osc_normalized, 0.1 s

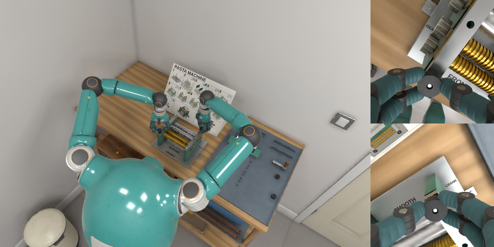R 507 -167 146, 1 -1 -100, -73 -69 0, 13, tips 0 -15 145, 12 14 146, -12 17 147. L 415 41 146, 0 0 -100, 23 -97 0, 13, tips 0 15 144, 12 -16 146, -12 -15 146. Base. Camera -371 -264 1249, 62 13 -78, 29 -96 6

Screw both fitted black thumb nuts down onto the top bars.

[0.002, -0.004, -0.003, 0.003, -0.001, -0.330, 1.00, 0.000, 0.000, 0.000, 0.000, 0.000, 0.000, 0.000, 0.000, 0.000, -0.003, -0.001, 0.000, -0.004, 0.002, -0.318, 1.00, 0.000, 0.000, 0.000, 0.000, 0.000, 0.000, 0.000, 0.000, 0.000, 0.000, 0.000, 0.000]
